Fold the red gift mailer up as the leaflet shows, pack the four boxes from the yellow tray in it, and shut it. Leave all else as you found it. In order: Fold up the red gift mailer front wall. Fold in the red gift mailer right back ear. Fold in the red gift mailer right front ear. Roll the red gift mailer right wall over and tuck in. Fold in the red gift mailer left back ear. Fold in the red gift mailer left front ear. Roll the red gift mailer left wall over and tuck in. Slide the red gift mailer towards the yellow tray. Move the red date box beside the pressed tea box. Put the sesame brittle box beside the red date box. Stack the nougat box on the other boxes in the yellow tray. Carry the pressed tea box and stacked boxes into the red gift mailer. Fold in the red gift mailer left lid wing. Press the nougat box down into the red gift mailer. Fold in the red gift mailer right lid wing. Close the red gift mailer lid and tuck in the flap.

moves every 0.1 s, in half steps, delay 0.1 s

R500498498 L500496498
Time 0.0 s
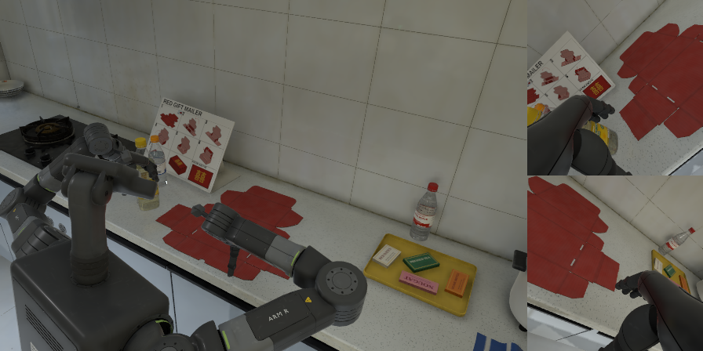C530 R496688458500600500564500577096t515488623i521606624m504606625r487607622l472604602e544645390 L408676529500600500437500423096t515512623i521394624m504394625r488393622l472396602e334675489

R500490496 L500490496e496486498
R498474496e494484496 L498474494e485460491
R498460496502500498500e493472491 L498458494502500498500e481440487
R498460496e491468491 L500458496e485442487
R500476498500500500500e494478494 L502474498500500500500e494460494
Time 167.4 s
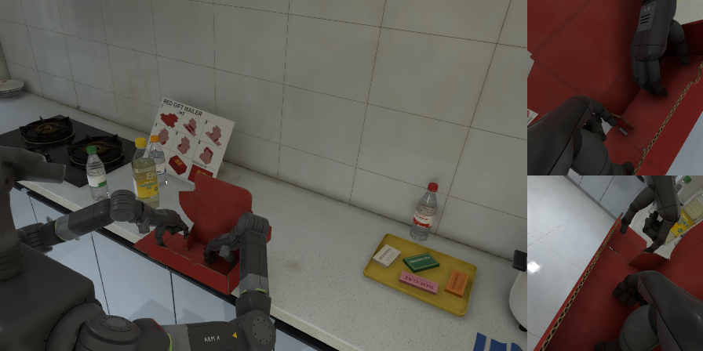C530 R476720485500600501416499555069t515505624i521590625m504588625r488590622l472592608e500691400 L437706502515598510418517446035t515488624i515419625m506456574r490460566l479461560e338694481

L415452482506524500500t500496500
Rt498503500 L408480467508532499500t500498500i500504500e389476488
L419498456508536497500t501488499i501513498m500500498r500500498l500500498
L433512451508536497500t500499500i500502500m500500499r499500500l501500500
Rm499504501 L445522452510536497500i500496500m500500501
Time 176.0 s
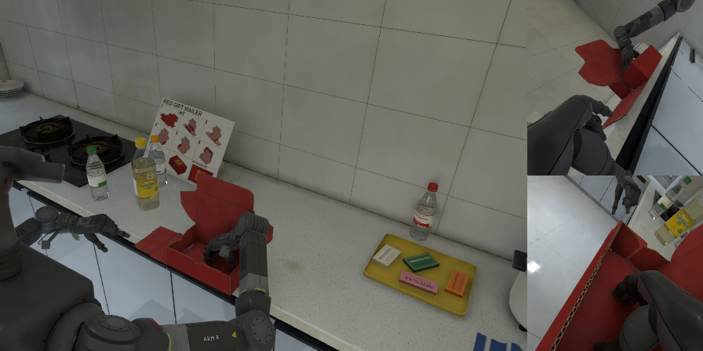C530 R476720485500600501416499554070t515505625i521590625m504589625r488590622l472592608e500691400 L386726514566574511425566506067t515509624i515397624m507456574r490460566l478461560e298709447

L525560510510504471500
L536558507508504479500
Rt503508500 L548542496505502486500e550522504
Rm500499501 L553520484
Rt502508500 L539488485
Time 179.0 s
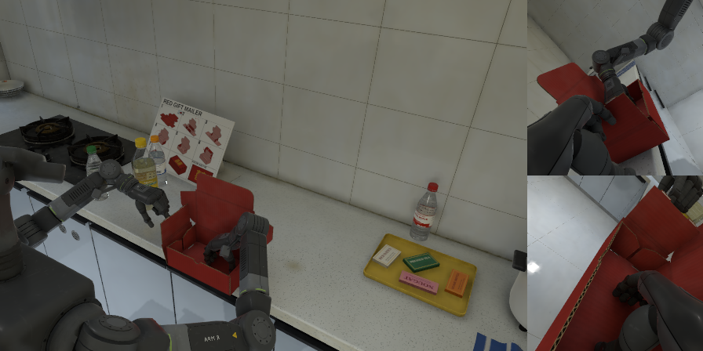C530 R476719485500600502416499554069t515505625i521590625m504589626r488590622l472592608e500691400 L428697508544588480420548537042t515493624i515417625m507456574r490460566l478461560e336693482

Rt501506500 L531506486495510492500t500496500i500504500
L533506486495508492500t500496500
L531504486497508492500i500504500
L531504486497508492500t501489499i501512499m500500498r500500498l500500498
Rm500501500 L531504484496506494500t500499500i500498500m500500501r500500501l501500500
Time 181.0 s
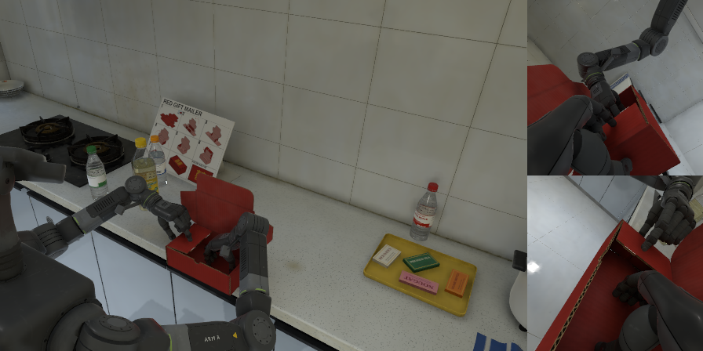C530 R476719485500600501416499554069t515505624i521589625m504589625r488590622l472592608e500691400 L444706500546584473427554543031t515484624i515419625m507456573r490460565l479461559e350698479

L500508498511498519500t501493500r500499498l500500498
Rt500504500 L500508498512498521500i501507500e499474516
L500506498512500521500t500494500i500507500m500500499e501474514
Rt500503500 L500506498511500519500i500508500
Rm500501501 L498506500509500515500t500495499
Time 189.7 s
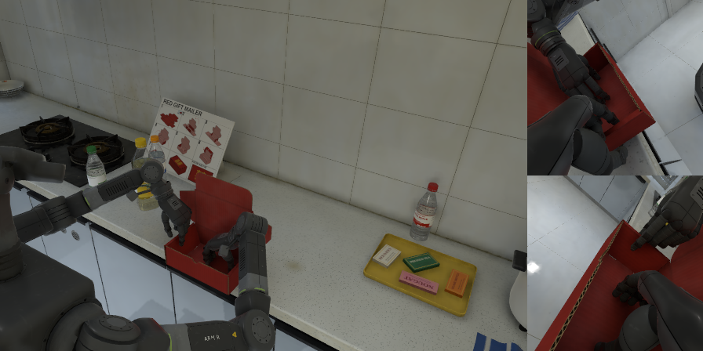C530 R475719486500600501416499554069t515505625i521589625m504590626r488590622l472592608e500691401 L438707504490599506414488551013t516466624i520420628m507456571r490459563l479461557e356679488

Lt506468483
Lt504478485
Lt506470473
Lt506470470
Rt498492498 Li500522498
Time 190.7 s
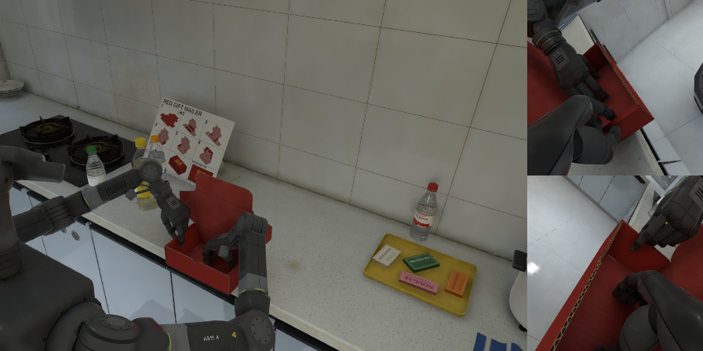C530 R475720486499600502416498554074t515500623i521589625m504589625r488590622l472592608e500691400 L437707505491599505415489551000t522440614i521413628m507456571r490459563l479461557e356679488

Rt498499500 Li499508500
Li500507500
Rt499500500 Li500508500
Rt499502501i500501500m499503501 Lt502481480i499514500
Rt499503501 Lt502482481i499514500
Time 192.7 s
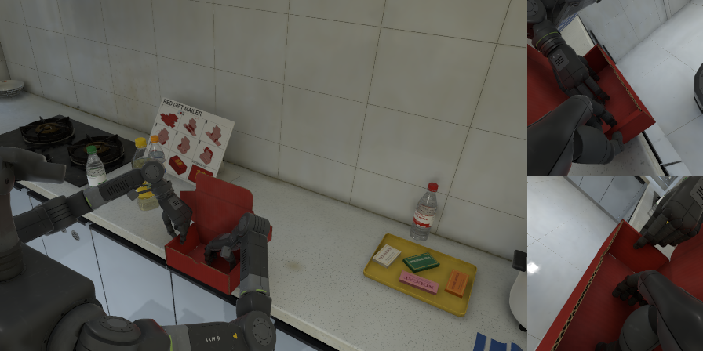C530 R476719485499600502416498554071t515505624i521589626m504593626r488590622l472592608e500691400 L438707504490599506415489552000t519448617i517423626m507456569r490459562l479461556e357679488

Rm499497500 L498504500498498498500t502474483m500500497r500500497l501499498
Rt502508501m500497501 L502506498t502474482i502534489m500500497r500499497l501499498
Rt502508501m500496501 L504506496498500498500t502474482i502534489m500500497l500499498
L506506494
L508508495t504474481m500499498r499499499l500499499
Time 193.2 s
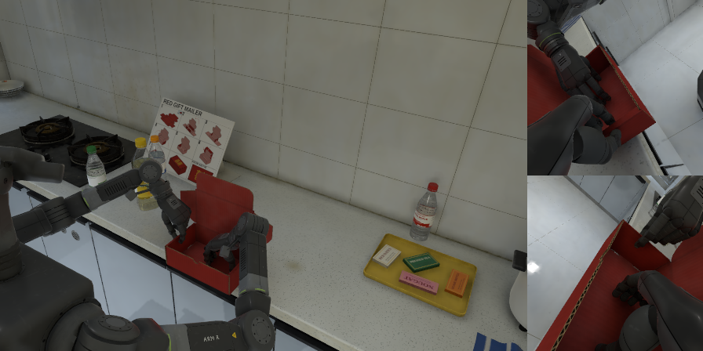C530 R476720485500600502416499554072t514503624i521589626m504591625r488590622l472592608e500691400 L437707504493600504414492551000t518444617i516426625m507456564r490458557l479459552e355680488

Rt502510501m500497500 L511510493500500500500
L513512493498498498500t504476482l500499499
Rt502511501 L513512491498498498500
Rt503512501 L515514491t503479486i506534487r500499499
L517516489500500500500
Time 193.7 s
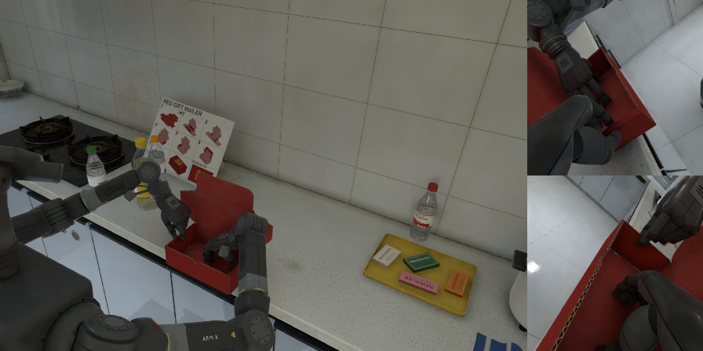C530 R475720485500600502416499554072t514502624i521589625m503590625r488590622l472592608e500691400 L438707504496600502414495550000t517445618i514428625m507455562r490457556l478458551e355681488

Rt503513501 L517516489498500498500
Rm501497501 L517516489
Rt503513500m501496501 L515518489498500500500t503473483i505528488
L517518487498500500500
Rt503513500 L517518487498500498500
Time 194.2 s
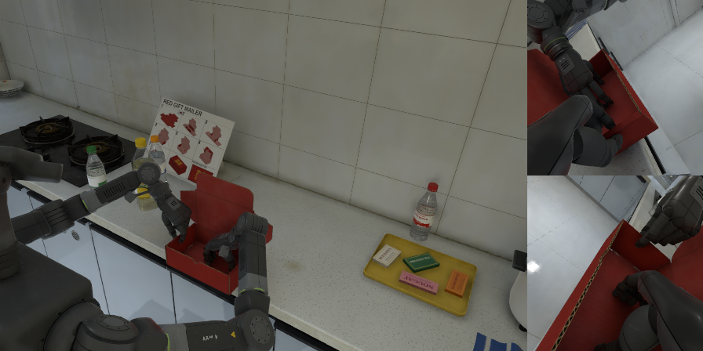C530 R476720485500600502416499554071t515503625i521589625m504590625r488590622l472592608e500691400 L439707503498600501414498550000t517451620i515434624m507455562r490457556l478458551e355682487

L517518487498500498500
L515520487498500498500
L517520487
L517520487498500500500
Rm501500500
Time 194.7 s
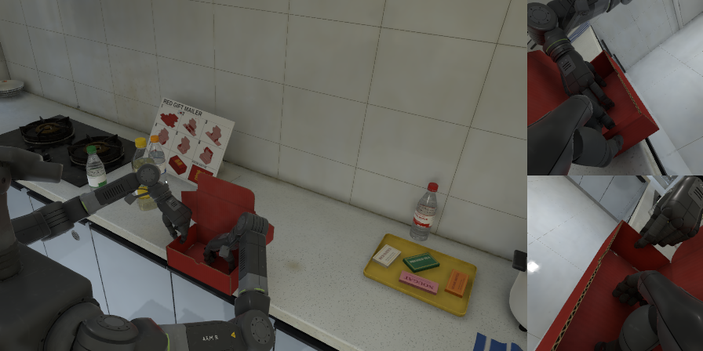C530 R476719485500600502416499554068t516505625i521589625m504586625r488590622l472592608e500691400 L440708502501600500413501550000t517452621i515435623m507455562r490457556l478458551e355683487

hold
Rt502510500m500502500
Rm500503501
Rt502509500
Rm500504501
hold
Rt501508500m500505501
Rm500506501
Lt503472484i504522492
Rm500507501 L513524489496502500500t502477487i503517494
Rt501507501 L513528491494502496500t502480490i502513496
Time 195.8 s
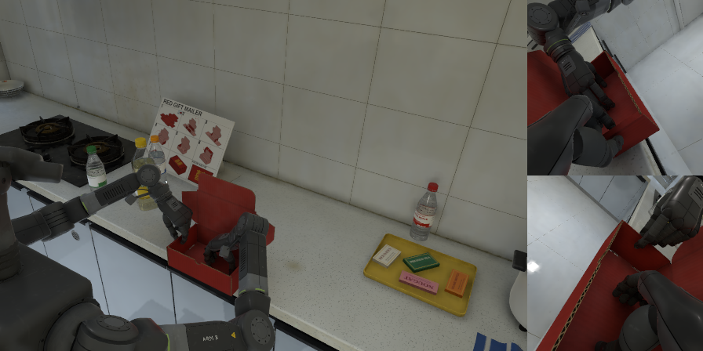C530 R476720485500600502416499555067t515506624i521589625m504587625r488590622l472592608e500691400 L441708502501600500413501549000t517452621i516435623m507455562r490457556l478458551e355683487

Rm500507501 L511530491494502494500t502482491i502510497
Rt501506501m500507501 L511530493494502494500t501483493i501508498
Rt501506500m500506500 L511530493t501484493i501506499
L511530491t501485494
Rt501505500 L511524491t501485493i501504499
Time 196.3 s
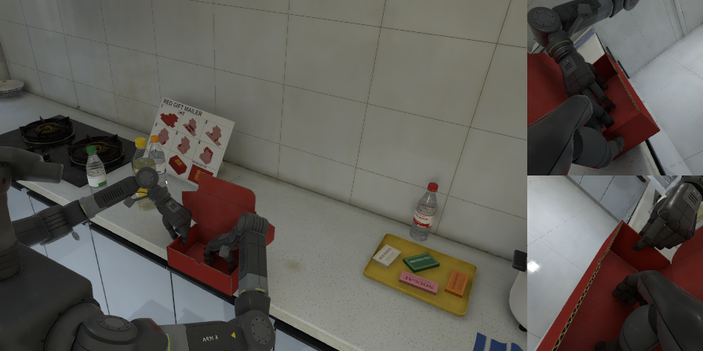C530 R476720485500600501416499555069t515506624i521589625m504591625r488590622l472592608e500691400 L441710502507600496414508550000t516455622i516435623m507455562r490457556l478458551e354686486

L511526491t501485494
L511530493t501486494
Rm500502501 L511528493i500503500
Rt501505501m500501501 L509530493
L509534493
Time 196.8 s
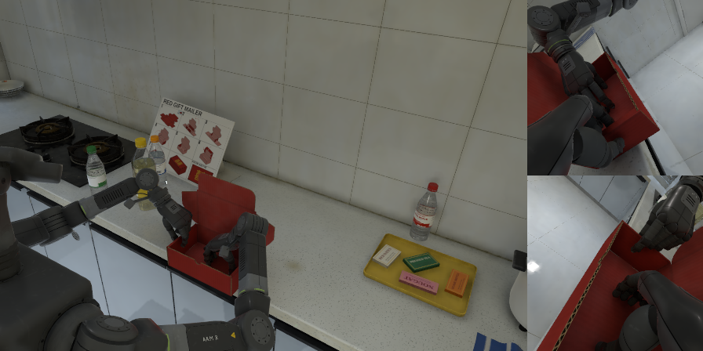C530 R476720485500600502416499555070t515505624i521589625m504592625r488590622l472592608e500691400 L441711502508600497414508550000t516456622i516436624m507455562r490457556l478458551e354686485

Rt502504501m500500501
Rt502504500 L509536493
hold
Rm500500501
hold
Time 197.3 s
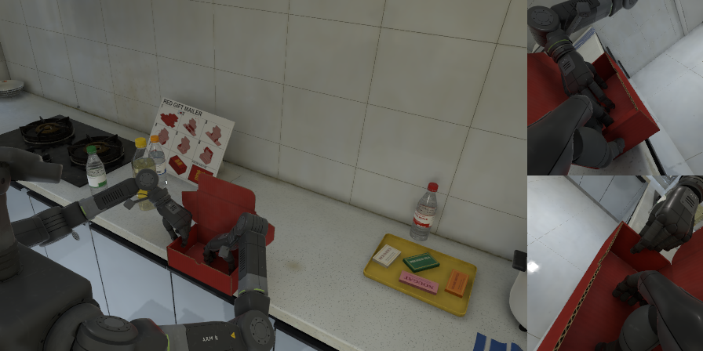C530 R476719485500600502416499554070t515504624i521589625m504591626r488590622l472592608e500691400 L441711502508600497414508550000t516456623i516436624m507454561r490457556l478458551e354686485

Rm501499500
Lt501485494
Rm501499500
hold
R502516496m501498500 L506528494
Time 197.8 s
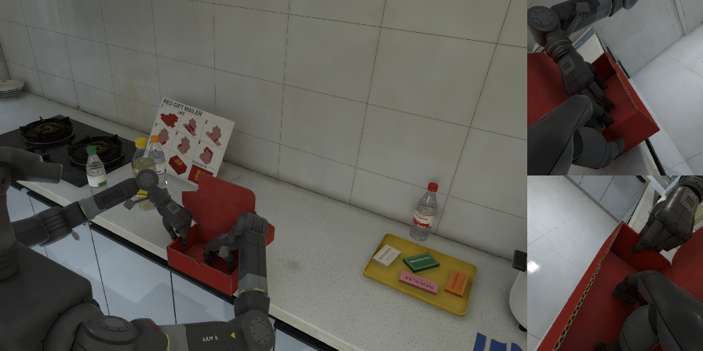C530 R476720485500600502416499554071t515504624i521589625m504591625r488590622l472592608e500691400 L441711502508600497414508550000t516456623i516436624m507454561r490457556l478458551e354686485

R502512496 L502522496498502506500
R502506498 L500518496i501502499
R502502498m500498501 L500512498498500506500
R508500503m500497501 L510512501
R518502507t502503500 L522512506
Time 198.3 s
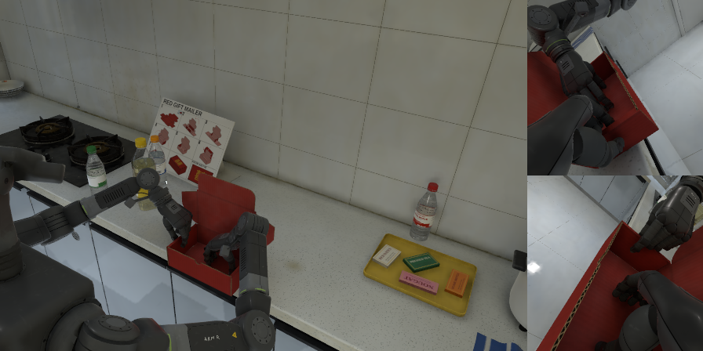C530 R476719485499600501416499554067t516507625i521589625m505590626r488590622l472592608e500691401 L442711502506600496414507551000t516455622i517435624m507454562r490457556l478458551e355686486

R531502512500502502500m499498500 L535512515t501487494
R543502519t501500500 L545512521500502502500
R548502524 L550512524
R548502524502502500500t499499500m500501499 L550512526
R547502522t498499500 L548512526498500502500
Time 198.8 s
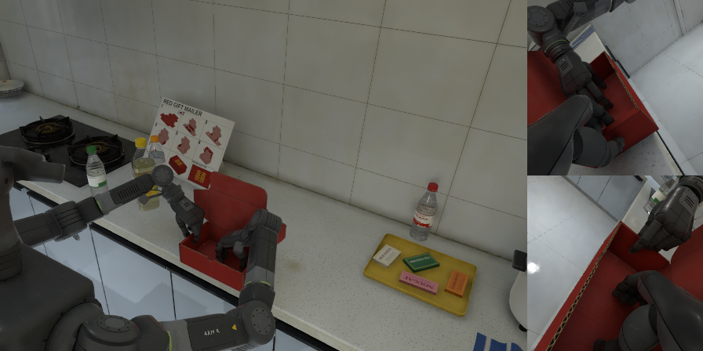C530 R486719490498600501417498555066t518507624i521589625m504588626r488590622l472592608e500687404 L451711507505600496415507552000t517455622i517434624m507454562r490457556l478458551e365681485

R545502521t497498500 L546512524
R537502519500502500500m500501500 L541512519500500502500t500483495i500509498
R529502514t497497500 L529512514
R518502505 L516512507t501482494
hold
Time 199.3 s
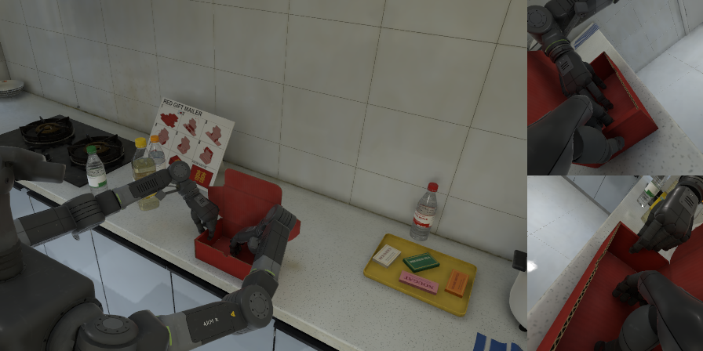C530 R496719495499600501417498556069t515505625i521589625m504589625r488590622l472592608e498681411 L461711512505600495415507553000t517453624i516434624m507454563r490457556l478458551e381671482

Rt498498500 L502514500
Li501511497
Lt500484493
R500502500 L500498500500500500500
hold
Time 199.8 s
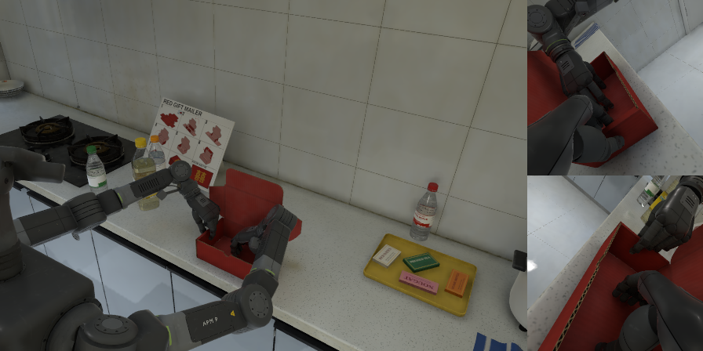C530 R496719495499600501418498556070t514504625i521589625m504589625r488590622l472592608e498681411 L461711512505600496415506553000t516452623i515433624m507455563r490457556l478458551e381671482

L500500498
hold
hold
L498496498
hold
Lt502484494i503515496
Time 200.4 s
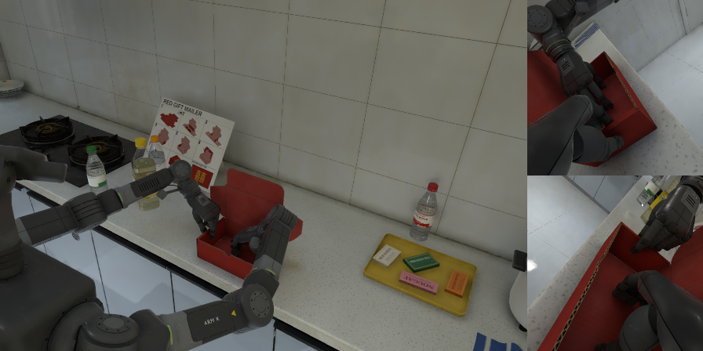C530 R496719495499600501417498556071t515503625i521589625m504589625r488590622l472592608e498681410 L462711512505600496415506553000t515452623i515432624m507455562r490457556l478458551e381671482

Rt500501499 L498498498t502482493
Lt501486495i502512497
Lt500495498i500505499
Lt499501500i499500500
Rt500502501 Lt499502500i499499500
Lt500502499i500498499
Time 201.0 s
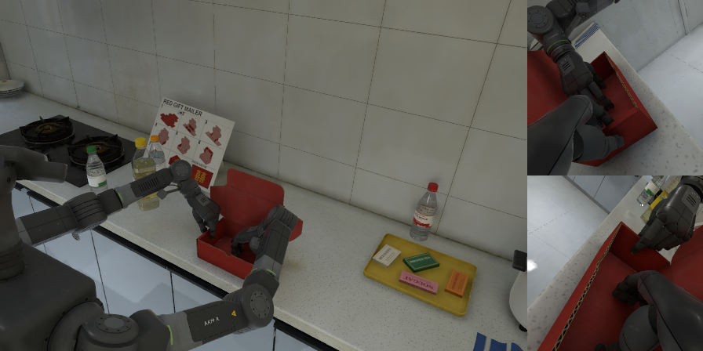C530 R496720495499600501417498556071t515503624i521589625m504589625r488590622l472592608e498681410 L462710512505600496415506553000t516453624i515431625m507455562r490457556l478458551e381671482

Lt500502499
Lt500507500i500495500m500500501r500501501l500500501
Lt500517501i500491501m500501505r500502504l501502503
Lt500519501i500493501m500502507r500501503l501502506
Lt500515500i500498500m500502508r500501506l500501503
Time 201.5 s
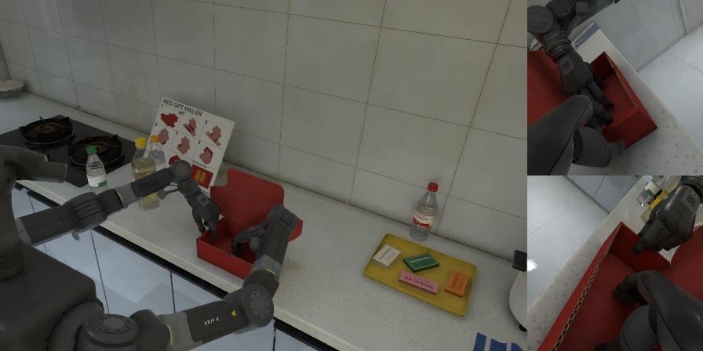C530 R496719495499600501417498556070t515504624i521589625m504589625r488590622l472592608e498681410 L462710512505600496415507553010t516465624i515423625m507456566r490458558l478459553e381671482

Rt501502500 Li500502500m500500506l501502503
Li500503500m499499506r500500504l501501503
R496498498 Lt500502500i500504500m499499504r500500502l501501503
R496484498 L500504496i500504500m499499504r500500502
R496464496t501502500 L505508492498500502500i500504500l500500501
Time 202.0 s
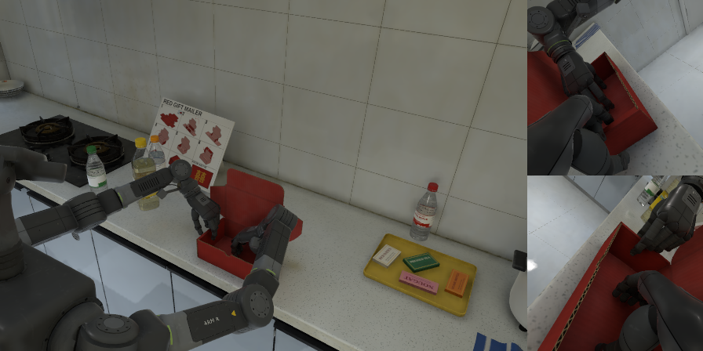C530 R496719495499600501417499556070t515504624i521589625m504589625r488590622l472592608e498681410 L462710513505600496415507553020t515476624i515425625m506457573r490459564l479461558e381671482

R500432496t500500501 L507504488498500504500i500503500r500501501l500500501
R504410494t500499500 L505496488500502504500m500498504r500501501
R513404487500504500500 L503476492
R518408479500508500500 L498452494
R516432469500520500500 L493436489500500500500m501500500
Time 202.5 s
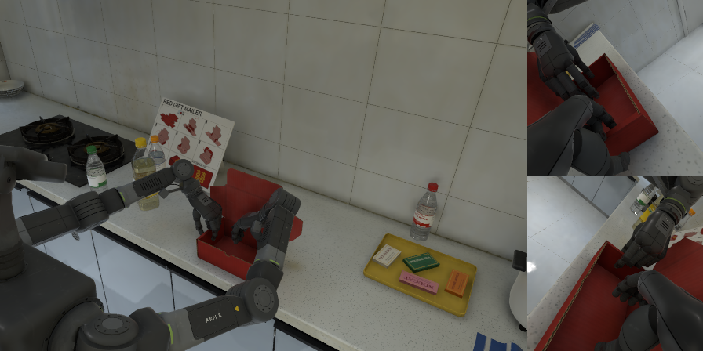C530 R498700493499600502418498558069t515505624i521589625m504589625r488590622l472592608e502673409 L463707511503600495416506553019t515477624i516429625m506456576r490460566l479461559e383668482

R511464461500532500500 L483438487498498500500m500501498
R505484458498536500500 L471448484498496498500
R501488462498538500500 L457460479498494494500
R497492464500538500500 L444472478499490492500
R497492464500538500500e522516447 L438476477497490492500
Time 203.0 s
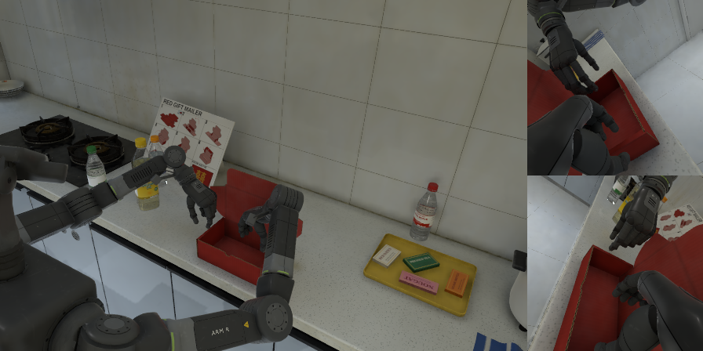C530 R500692484499600501436499577070t515504624i521589625m504589625r488590622l472592608e508677399 L458695508506600494414508551019t515477624i516429625m506456575r490460566l479461559e375670486

R497492464500538500500e520510449 L438482477496490494500
R499494464500538500500 L440484477494490494500
R499496464500536502500 L440488477495490492500e428528503
R499496464498536502500 L439490479497488492500
R497496466498536500500 L437492479497488492500
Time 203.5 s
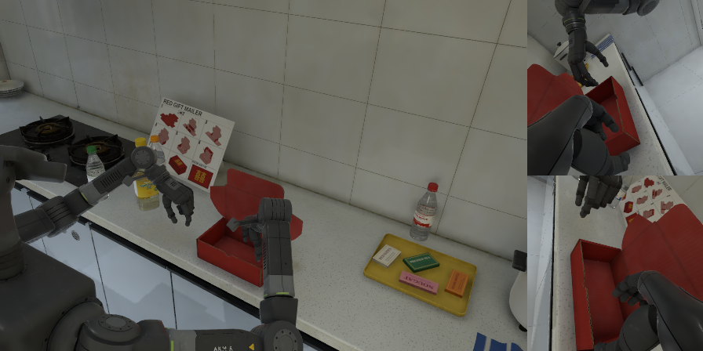C530 R500691474500600502469498595070t515504624i521589625m504589625r488590622l472592608e514681383 L441690501514599493410516541019t515477624i516429625m506457575r490460566l479461559e350682488

R497496466500538500500 L437492479497490492500
R497496466500538500500 L437494479497490492500
R497496466498536500500 L438494477497490492500
R497496464498538500500 L438494477497488492500
R497496464500538500500 L437494479497488492500
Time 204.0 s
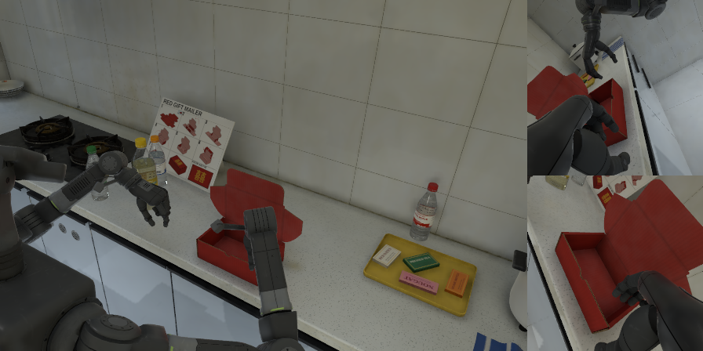C530 R500691465500600501503499600070t515504624i521589625m504589625r488590622l472592608e516682375 L425688496523597493408524531019t515477624i516429625m506457575r490460566l479461559e331688484

R497498464500538500500 L437496479497490492500
R497498466498536500500 L437498479497490492500
R499498466498536500500 L437498479497488492500
R499498466498538500500 L439498479495490492500
R497498466500538500500 L440498477497490492500
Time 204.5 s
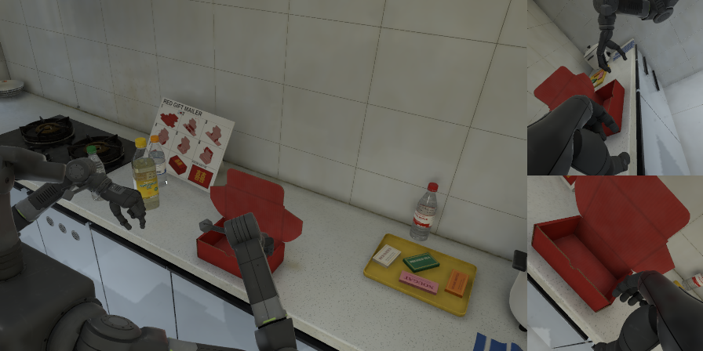C530 R500690456500600501537499593070t515504624i521589625m504589625r488590622l472592608e517683370 L409688491531595493407532520019t515477624i516429625m506457575r490460566l479461559e310690475

R497498466500536500500 L442498478497490492500
R498498478498522500500 L461498485
R499498492498508500500 L484500493498498500500
hold
R502498500500500500500
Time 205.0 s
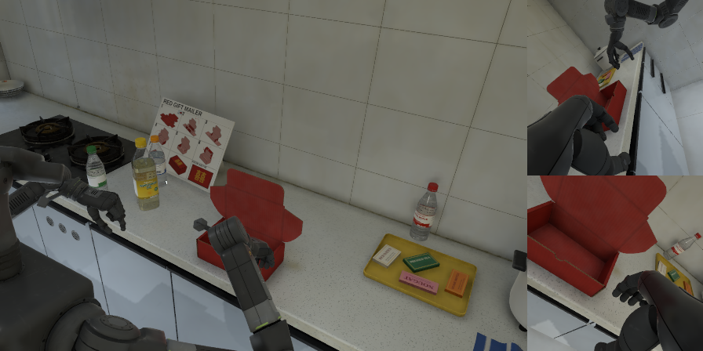C530 R499690451500600500555500583070t515504624i521589625m504589625r488590622l472592608e517683370 L399688487536593493408537514019t515477624i516429625m506457575r490460566l479461559e300690469

R500498498 L500498500
B501496501
B503488504
B506479507
B509470510
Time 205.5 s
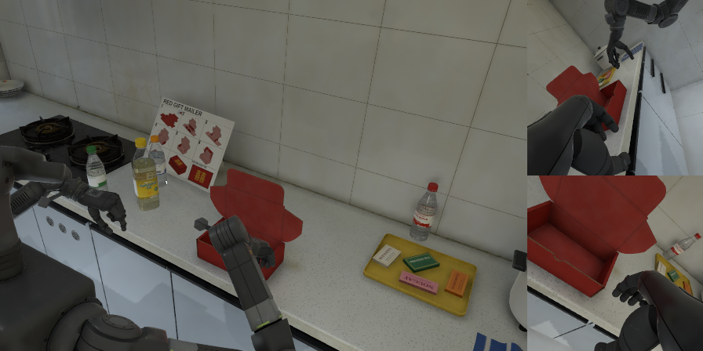C530 R501690451501600500555499584070t515504624i521589625m504589625r488590622l472592608e521683370 L401688487536593493408537513019t515477624i516429625m506457575r490460566l479461559e304690467

B511462512
B513455515
B515449517
B516443519
B517439520
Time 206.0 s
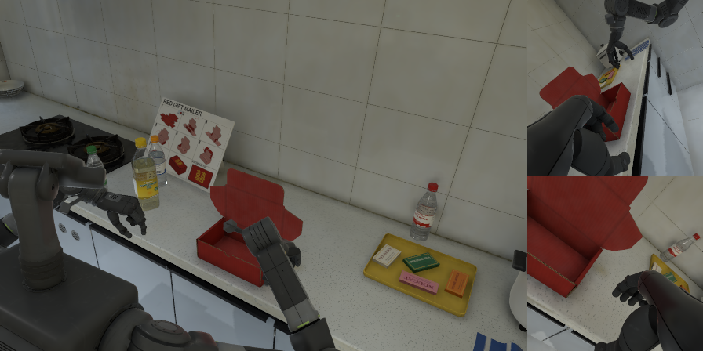C530 R521690452500600500550500587070t515504624i521589625m504589625r488590622l472592608e547683373 L420688482536593495407536509019t515477624i516429625m506457575r490460566l479461559e324690457

B518436521
B519435521
B520433522
B519435521
B518437521
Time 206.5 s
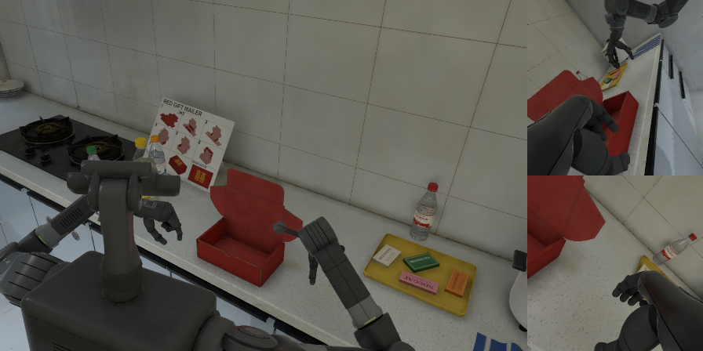C530 R551690455500600500543500590070t515504624i521589625m504589625r488590622l472592608e584683379 L448688477536593498407536501019t515477624i516429625m506457575r490460566l479461559e354690444

B518440520
B516445518
B514451516
B512457514
B510464512
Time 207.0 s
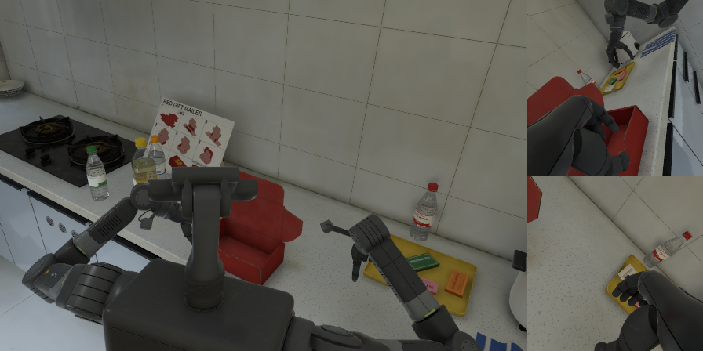C530 R577691460500600500536500593070t515504624i521589625m504589625r488590622l472592608e612683386 L472688475536593500407536494019t515477624i516429625m506457575r490460566l479461559e380690435

B508472509
B505481506
B503490503
hold
hold
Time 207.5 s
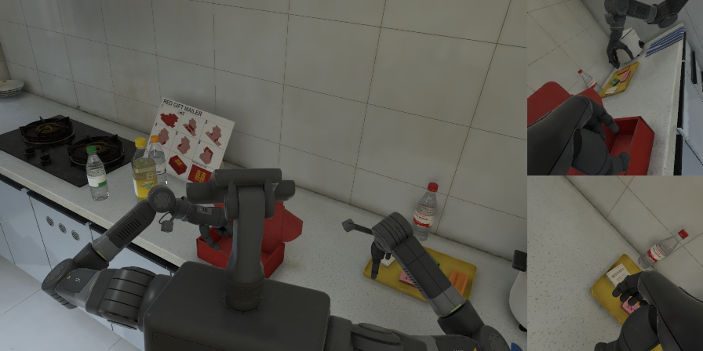C530 R586690462500600500534500594070t515504624i521589625m504589625r488590622l472592608e621683388 L481688474536593501407536492019t515477624i516429625m506457575r490460566l479461559e387690433

hold
hold
hold
Rt500499500i500503499
Rt500489499i500513497m500507499r500503499
